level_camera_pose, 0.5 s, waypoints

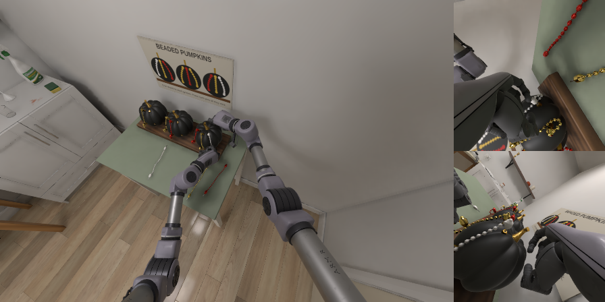R -49 617 519, -23 82 53, -81 -46 36, 11, tips 15 28 108, 23 65 110, 5 43 74, -11 40 66, -27 38 59. L -96 673 396, -20 37 91, -98 -10 -18, 11, tips 16 -28 108, 23 -65 109, 5 -43 74, -11 -40 66, -27 -37 60. Base. Head 0 60. Camera 1592, 0 87 50, 100 0 0
R488654380477582553419454536011t500500500i500500500m500500500r500500500l500500500 L476668349480537591402490482011t500500500i500500500m500500500r500500500l500500500 B500500500 E500500

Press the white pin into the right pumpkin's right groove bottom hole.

R488658379477582553419454536012t500500501 L476669351477541588403492478011t500501500r500500499
